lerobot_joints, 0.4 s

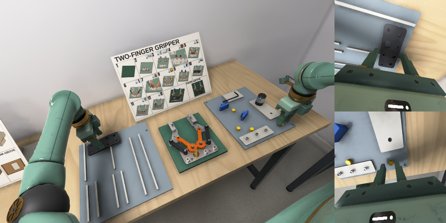R joints 117 79 -120 126 112 -91 74, 382 -357 33, 1 0 -100, -1 -100 0, 25. L joints 81 36 -60 55 112 -117 -36, 624 336 43, 0 -11 -99, 100 0 0, 64. Torso joints 285. Base. Camera 161 178 556, 67 -20 -72, -39 -92 -10
{"right_j1.pos": 116.6, "right_j2.pos": 78.6, "right_j3.pos": -120.3, "right_j4.pos": 125.7, "right_j5.pos": 111.6, "right_j6.pos": -91.2, "right_j7.pos": 74.3, "right_grip.pos": 23, "left_j1.pos": 81.3, "left_j2.pos": 35.8, "left_j3.pos": -59.8, "left_j4.pos": 55.5, "left_j5.pos": 112.0, "left_j6.pos": -117.0, "left_j7.pos": -35.8, "left_grip.pos": 58, "t1.pos": 284.6, "forward.pos": 0.0, "left.pos": 0.0, "turn_left.pos": 0.0}

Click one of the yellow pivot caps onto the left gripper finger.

{"right_j1.pos": 116.3, "right_j2.pos": 78.8, "right_j3.pos": -120.4, "right_j4.pos": 125.7, "right_j5.pos": 110.9, "right_j6.pos": -91.0, "right_j7.pos": 74.2, "right_grip.pos": 23, "left_j1.pos": 81.3, "left_j2.pos": 35.7, "left_j3.pos": -59.8, "left_j4.pos": 55.4, "left_j5.pos": 112.0, "left_j6.pos": -117.0, "left_j7.pos": -35.8, "left_grip.pos": 58, "t1.pos": 284.6, "forward.pos": 0.0, "left.pos": 0.2, "turn_left.pos": 0.0}
